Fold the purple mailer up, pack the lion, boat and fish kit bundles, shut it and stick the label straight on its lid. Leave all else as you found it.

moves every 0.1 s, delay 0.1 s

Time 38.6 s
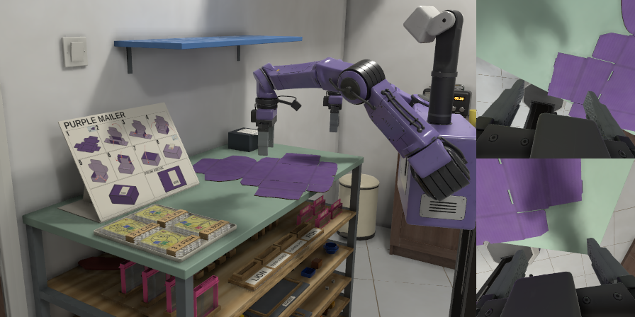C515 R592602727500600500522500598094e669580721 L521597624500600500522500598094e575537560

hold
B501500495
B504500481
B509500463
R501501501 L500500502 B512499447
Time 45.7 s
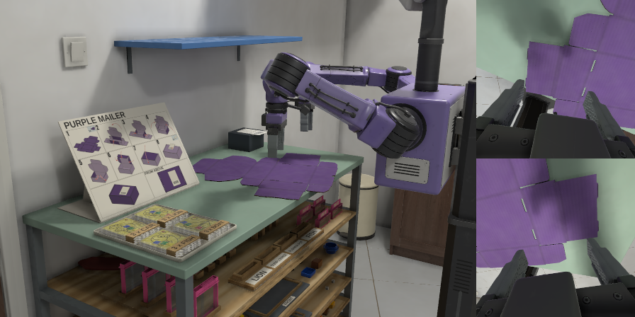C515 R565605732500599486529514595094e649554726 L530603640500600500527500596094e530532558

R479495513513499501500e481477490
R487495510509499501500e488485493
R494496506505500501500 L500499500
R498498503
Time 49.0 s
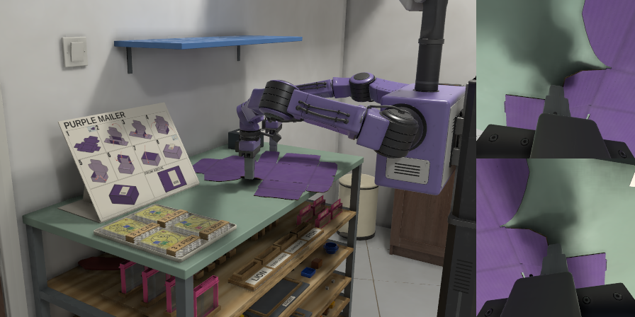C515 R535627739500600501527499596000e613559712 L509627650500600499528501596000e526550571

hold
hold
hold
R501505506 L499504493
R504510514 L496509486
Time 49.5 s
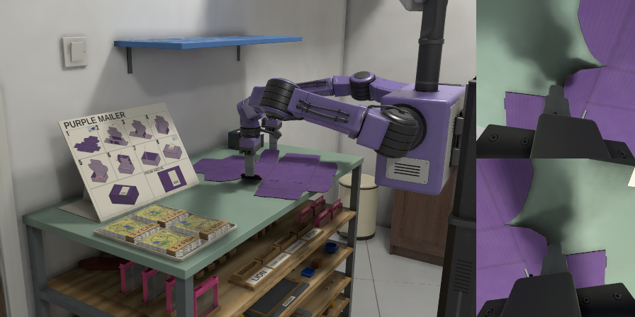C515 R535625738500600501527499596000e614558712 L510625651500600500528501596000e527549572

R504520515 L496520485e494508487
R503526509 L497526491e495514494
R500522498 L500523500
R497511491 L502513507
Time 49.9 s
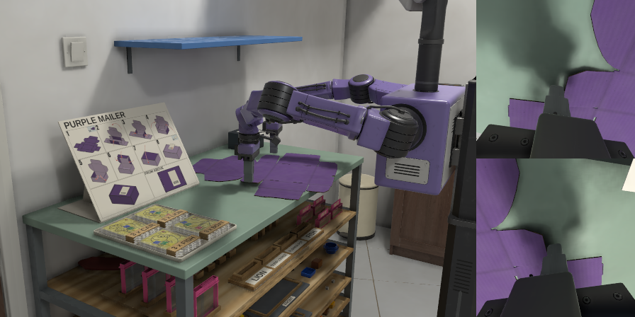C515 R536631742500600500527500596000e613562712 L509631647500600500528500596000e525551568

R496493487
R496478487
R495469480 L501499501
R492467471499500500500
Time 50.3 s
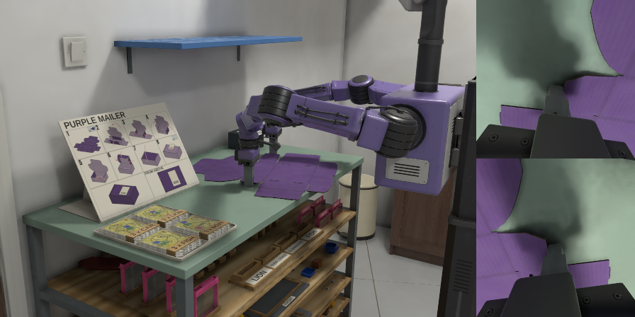C515 R535631739500600501527499596000e613561712 L509634648500600500528500596000e525553570

R488473460496500501500
R485483450493500502500e498491497
R484501445491500502500e496501497 L501500503
R485514448489500503500 L501500504500500500500
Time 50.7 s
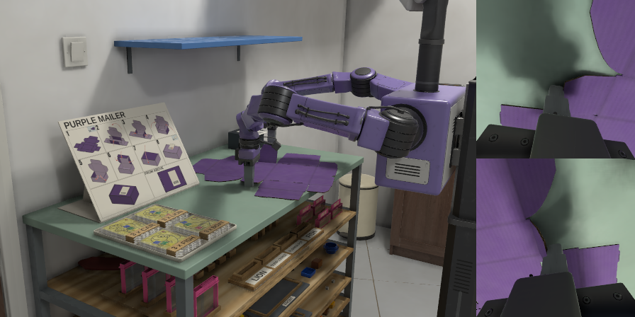C515 R532621727499600498527502596000e613555711 L509634648500600500528500596000e526553570

R489526459489500503500 L501500505
R493532472490500503500 L502500505
R496529486
R498521494
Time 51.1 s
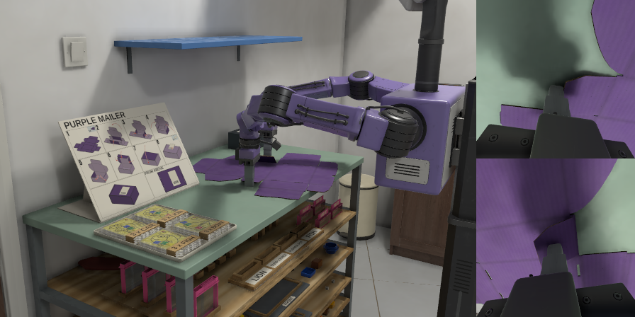C515 R527628712496599486527515595000e612558711 L509634649500600500528500596000e526553571

R500511498
hold
hold
hold
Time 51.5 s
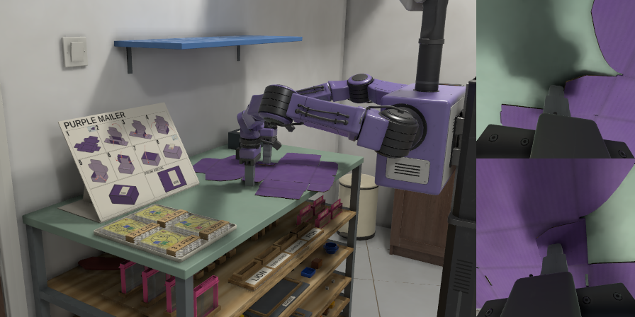C515 R527632711495599484527517595000e611560711 L510634650499600500528500596000e526553572

hold
L500500502
L500498504
L501489507
L502478510
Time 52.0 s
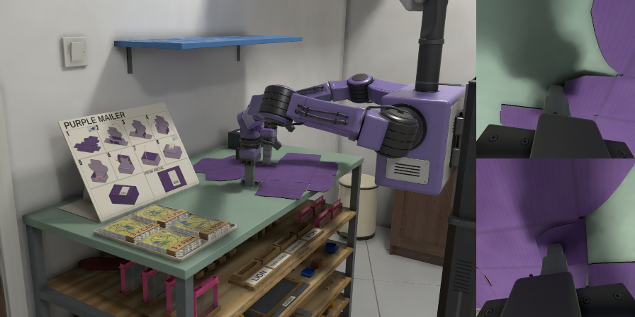C515 R527632711495599484527517595000e611560711 L510634650500600500528500596000e526553572

R500505499 L505470519e507489511
L508468528501500500500e509493519
L512473541503500499500
L514484551506500498500
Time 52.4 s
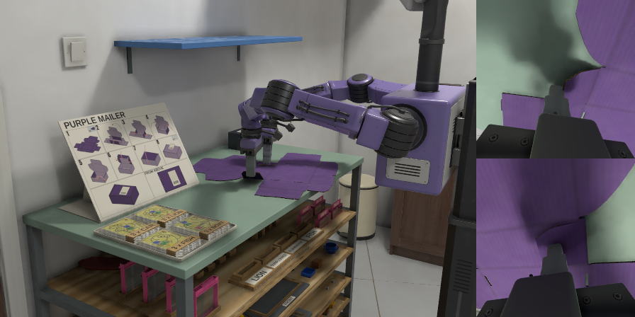C515 R527632711495599484527517595000e611560711 L511625654499600500527500596000e528550575

L516501556509500497500
L515514555511500497500
L513526544511500497500e510526524
L509533533510500498500e506527517
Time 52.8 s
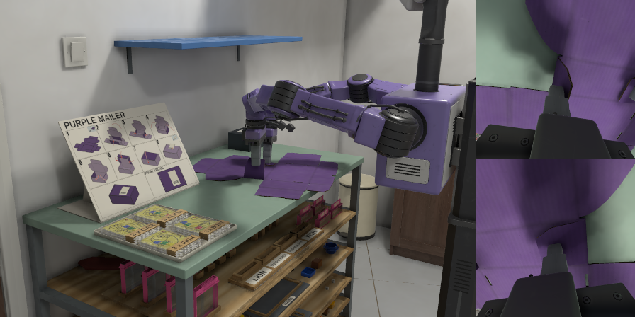C515 R527632711495599484527517595000e611560711 L516622672502600508527492596000e533553587

L505530519e502523506
R501503500 L501519508e500513503
R502488505501500499500 L498495498500500500500
R504472512504500498500 L496473489497500501500
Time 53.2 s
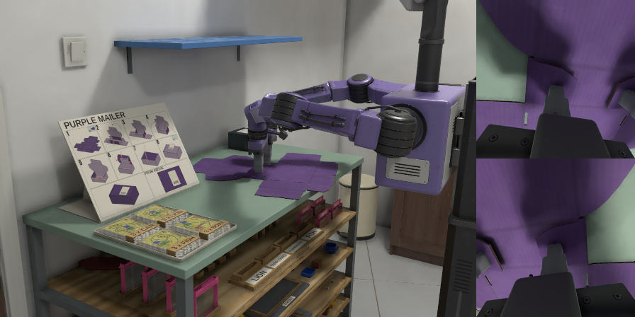C515 R527632711495599484527517595000e611560711 L518632680504599516527483595000e535561591

R508461528507500498500e506484503 L492462473494500502500
R512461539509500498500 L489462460491500503500
R512464541509500498500 L488464458491500502500
R509467533507500498500 L490467466492500502500e494478480
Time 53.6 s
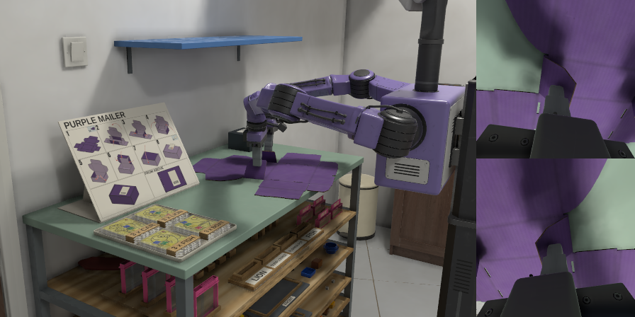C515 R529622719497599490527511596000e613556711 L516622673502599511527489596000e533553586

R506476520 L494476479
R503487509502500499500 L498488490497500500500
hold
hold
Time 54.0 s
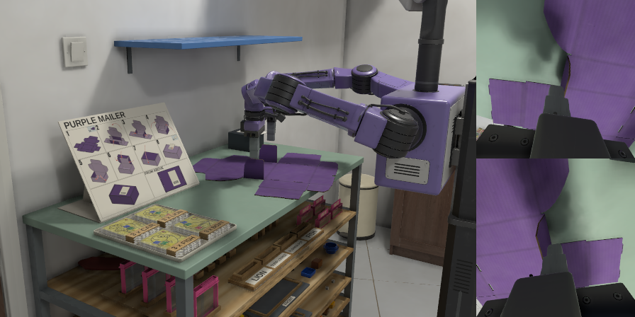C515 R532613727498600496527504596000e614552712 L514613664500600504527496596000e531547580

hold
hold
R517498515502500499500 L505498477499500500500
R534498531503500499500 L511497455497501501500
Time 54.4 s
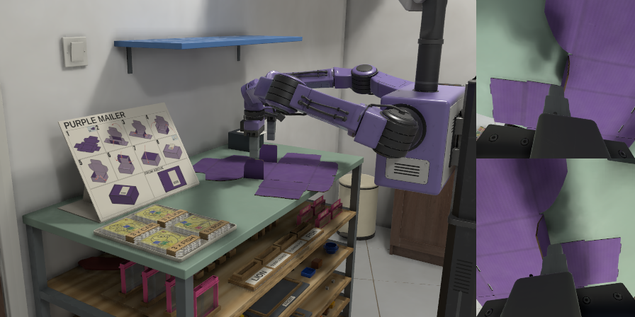C515 R532613728499600496527504596000e614552711 L513613664501600503527496596000e531547581

R549500544 L516500438e485480443
R553505545502500500500e545502524 L520504434497500501500e487485440
R553511544e545507522 L521511434e490492439
R551518543e542511518 L520518435e493497441
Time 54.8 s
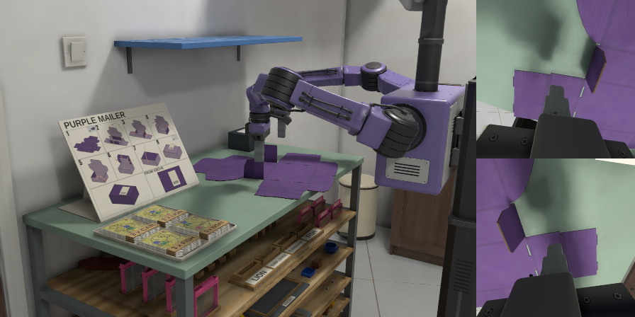C515 R545613740499600499527501596000e626550718 L518613647499600501528499596000e527541565

R549525539e538513515 L520526439499500499500e495504446
R546533534500500499500e533515512 L520533445e496510453
R537542525e525517509 L518541457e496515467
R527546517e516518506 L515546470e495518481
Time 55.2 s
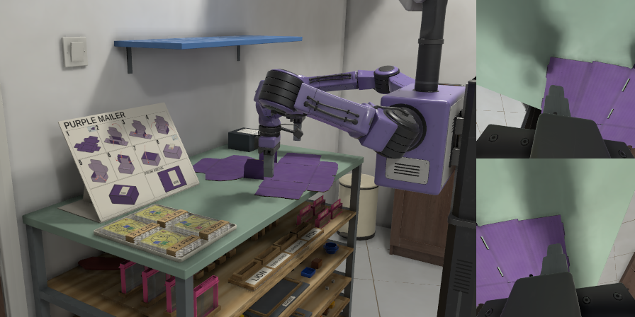C515 R562621753500600500527500596000e640554724 L525621626499600501528499596000e525542546

R515538509 L509538484
R507524503 L505525494
R501510498 L502511501
R499503494 L503503505
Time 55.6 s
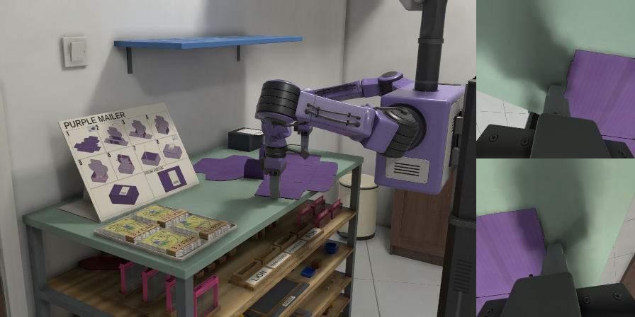C515 R569634758500600500527500596000e644559726 L528634619500600500528500596000e524547541

R498501493 L502501506
R498500495 L501500505
R499497497 L500497504
R499492497 L500492503
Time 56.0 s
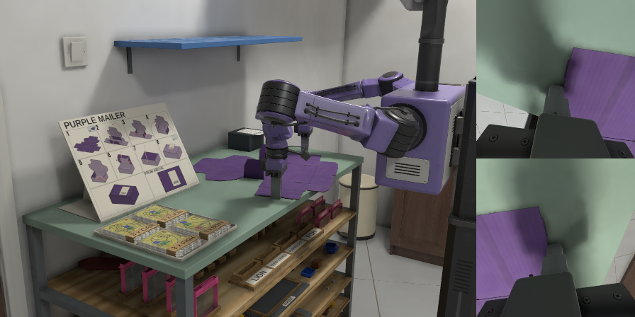C515 R569635756500600500527500596000e644559726 L529634620500600500528500596000e524547543

R498484495 L501484505
R498477492 L502476507
R496471487 L504470511e504489503
R495470484 L505469515
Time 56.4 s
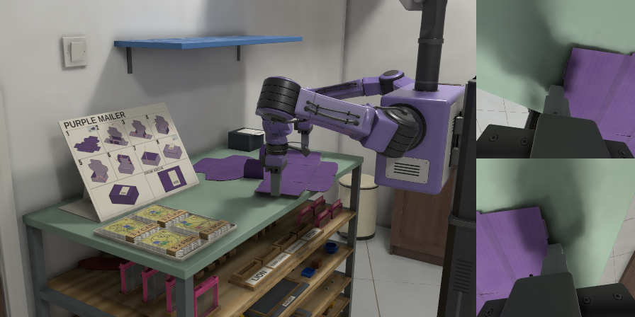C515 R569630756500600501528499596000e645557726 L529630621500600499528501596000e525544544

R495478486 L504478514
L503488510
hold
hold
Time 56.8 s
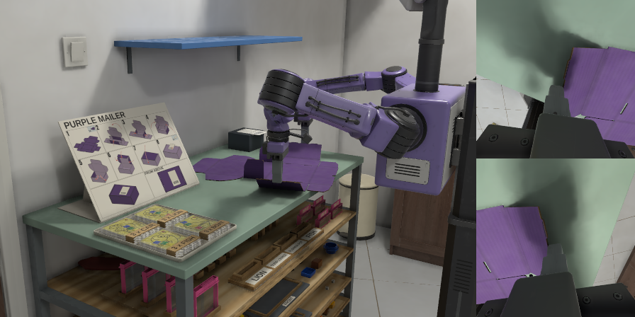C515 R568622752500600501528499596000e646554725 L530622624500600499528501596000e526541545

hold
R501507509 L497507490
R504515519 L494516481
R505529520 L493529480e495518482
